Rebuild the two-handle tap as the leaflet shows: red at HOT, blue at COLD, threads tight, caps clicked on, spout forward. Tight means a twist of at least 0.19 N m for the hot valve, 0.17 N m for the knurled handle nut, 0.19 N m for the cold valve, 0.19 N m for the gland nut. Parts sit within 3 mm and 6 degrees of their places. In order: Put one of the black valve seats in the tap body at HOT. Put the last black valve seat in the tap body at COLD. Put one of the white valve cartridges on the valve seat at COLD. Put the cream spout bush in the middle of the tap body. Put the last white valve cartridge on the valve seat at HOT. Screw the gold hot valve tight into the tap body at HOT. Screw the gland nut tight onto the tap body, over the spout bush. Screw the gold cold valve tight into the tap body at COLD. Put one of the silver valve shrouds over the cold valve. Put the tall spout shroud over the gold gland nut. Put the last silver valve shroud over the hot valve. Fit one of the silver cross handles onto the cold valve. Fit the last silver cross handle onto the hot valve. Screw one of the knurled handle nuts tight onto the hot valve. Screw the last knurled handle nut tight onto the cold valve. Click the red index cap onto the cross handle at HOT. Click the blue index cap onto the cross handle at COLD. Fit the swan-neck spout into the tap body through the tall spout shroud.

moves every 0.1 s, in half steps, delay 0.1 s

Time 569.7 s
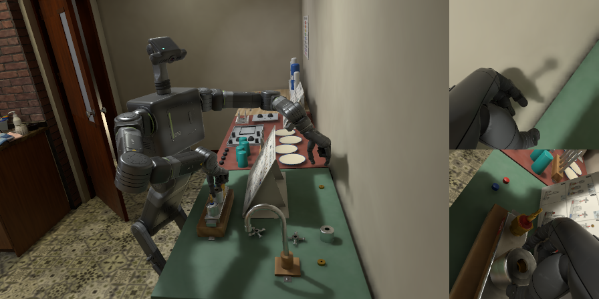C521 R473656533500600500531500595032t515514624i516577625m506545563r490543555l478542551e422589450 L580635534500600499416500554021t515478624i515428625m506457575r490460566l479461560e545589626

R499498502
R499500502t503521497i501479496
R499504502
R499506502
R499504502
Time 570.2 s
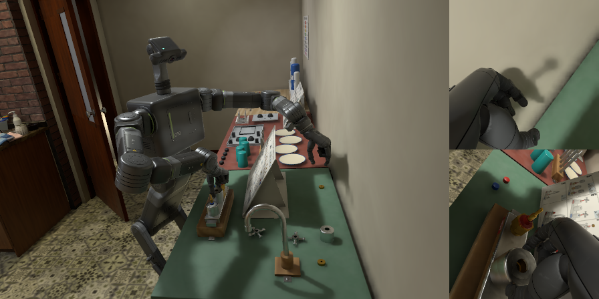C521 R473657533500600500531500595033t516513624i515577625m506545563r490543555l478542551e423589450 L580635533500600499416500554021t515478624i515428625m506457575r490460566l479461560e545589626

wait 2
R497502500t500511499i501489499
Rt500499500i500499500
Ri500501500
Rt500499500i500501500
Rt500499500i500502500
Rt500498500i500502500
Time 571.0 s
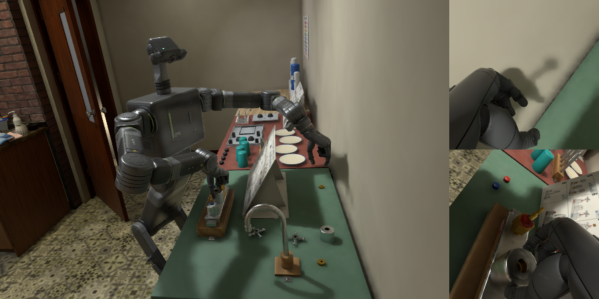C521 R473657533500600500531500595036t516511624i515579626m506545563r490543555l478542551e423590450 L580635534500600499416500554021t515478624i515428625m506457575r490460566l479461560e545589626

Rt500493500i500510500m500499504r500498504l500499503
Rt499494500i500508500m500498507r500499503
Rt499497500m500498507r500498507l501498506
Rm500500506r500499504l500499503
